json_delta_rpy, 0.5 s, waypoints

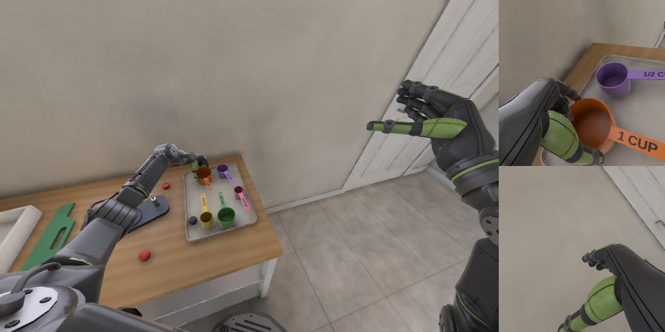R 455 -162 513, 58 81 -2, 77 -54 35, 96, tips 15 -12 123, 21 106 124, 4 106 125, -13 107 122, -28 104 102. L 627 384 55, -1 -21 -98, -100 8 -1, 58, tips 15 3 124, 15 -95 125, 6 -44 74, -10 -40 66, -21 -39 60. Base. Camera 105 20 637, 72 17 -67, 23 -97 0

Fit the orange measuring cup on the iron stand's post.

{"right": {"position": {"x": -0.2, "y": 0.6, "z": -0.3}, "rotation": {"roll": 0.0, "pitch": -0.1, "yaw": 0.0}}, "left": {"position": {"x": 0.0, "y": 0.0, "z": 35.0}, "rotation": {"roll": 0.0, "pitch": 0.3, "yaw": 0.1}, "grip": 0.42, "thumb": {"thumb_x": -0.1, "thumb_y": -15.9, "thumb_z": 1.7}, "index": {"index_x": -0.1, "index_y": 14.9, "index_z": 1.8}, "middle": {"middle_x": 0.0, "middle_y": -0.1, "middle_z": -5.9}, "ring": {"ring_x": 0.0, "ring_y": 0.0, "ring_z": -5.0}, "little": {"little_x": 0.9, "little_y": -0.5, "little_z": -3.9}}, "base": {"forward": -0.1, "left": 0.2, "turn_left": 0.0}}
